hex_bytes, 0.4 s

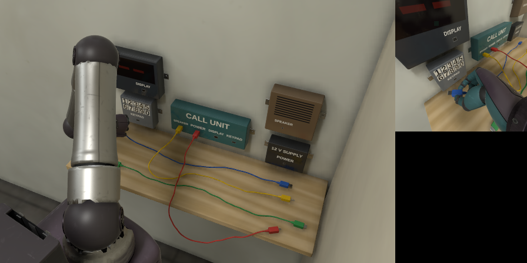R -276 882 1009, -15 71 69, 98 2 20, 5, tips 15 33 124, 16 61 125, 7 45 64, -10 42 57, -22 42 51. Base. Camera 990, 1 67 74, 100 -1 0

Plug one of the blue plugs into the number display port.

A1B9C248043E817BFFFFF80383B7F18077C67F28008008008028097F4800800800800800800
